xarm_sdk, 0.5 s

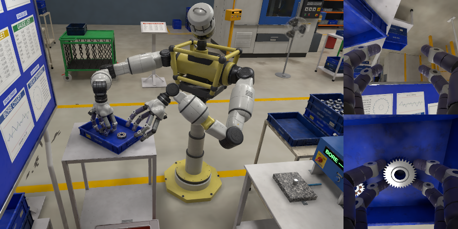R 747 -370 32, 0 0 -100, -2 -100 0, 66, tips 31 -48 234, 29 43 234, -29 43 234, -29 -46 234. L 801 -8 198, 67 -31 -67, 42 91 0, 99, tips 29 63 235, 29 -62 235, -29 -63 235, -29 63 235. Camera 1762 905 1063, -72 -49 -49, -58 82 4
right.set_servo_cartesian([746.7, -369.7, 31.8, 180.0, 0.1, -1.1])
right.set_gripper_position(277)
right.move_thumb(30.5, -47.9, 233.9)
right.move_index(29.5, 43.4, 234.0)
right.move_middle(-29.5, 42.9, 234.1)
right.move_ring(-29.5, -45.5, 233.9)
left.set_servo_cartesian([800.6, -7.6, 197.7, 179.7, 48.0, 154.8])
left.set_gripper_position(418)
left.move_thumb(29.2, 62.5, 234.9)
left.move_index(29.5, -62.3, 234.8)
left.move_middle(-29.5, -62.8, 234.7)
left.move_ring(-29.5, 63.2, 234.6)

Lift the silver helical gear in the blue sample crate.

right.set_servo_cartesian([746.7, -369.7, 30.8, 180.0, 0.2, -1.2])
right.set_gripper_position(325)
right.move_thumb(29.8, -50.4, 234.9)
right.move_index(29.5, 52.3, 234.9)
right.move_middle(-29.5, 51.0, 235.0)
right.move_ring(-29.5, -51.2, 234.9)
left.set_gripper_position(419)
left.move_thumb(29.2, 62.7, 234.9)
left.move_index(29.5, -62.4, 234.9)
left.move_middle(-29.5, -63.2, 234.8)
left.move_ring(-29.5, 62.9, 235.2)
